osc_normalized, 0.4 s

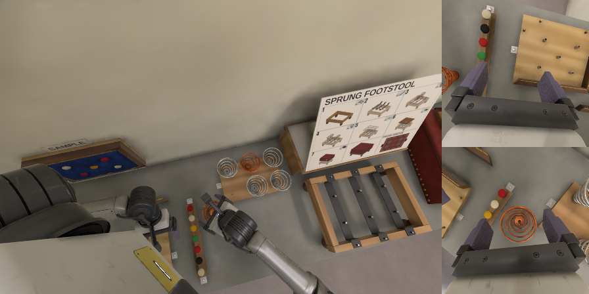R 208 83 124, -9 57 -81, 99 16 0, 94. L 36 155 139, -33 -47 -82, -82 57 0, 94. Base. Camera 201 36 873, 26 23 -94, 66 -75 0

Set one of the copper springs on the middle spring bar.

[-0.003, -0.003, -0.210, 0.000, 0.000, 0.000, -1.00, 0.000, 0.000, 0.000, 0.000, 0.000, 0.000, -1.00, 0.000, 0.000, 0.000]
